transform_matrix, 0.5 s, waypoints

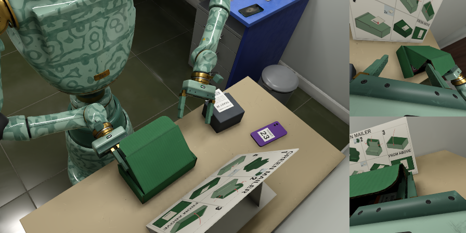R 442 -100 905, 98 -1 -19, -1 -100 -1, 2. L 443 178 940, 58 -63 -52, -50 -78 39, 100. Base. Camera 820 -301 1761, -41 42 -81, 63 77 8
right matrix: 0.189 -0.011 0.982 0.442 -0.010 -1.000 -0.009 -0.100 0.982 -0.008 -0.189 0.905; gripper: 0.002
left matrix: 0.650 -0.496 0.576 0.443 -0.036 -0.778 -0.628 0.178 0.759 0.387 -0.523 0.940; gripper: 0.100
base: 0.000 0.000 0.000

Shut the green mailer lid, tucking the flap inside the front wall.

right matrix: 0.196 -0.012 0.981 0.443 -0.011 -1.000 -0.010 -0.100 0.981 -0.008 -0.196 0.904; gripper: 0.000
left matrix: 0.775 -0.569 0.274 0.486 -0.144 -0.582 -0.800 0.164 0.615 0.581 -0.533 0.951
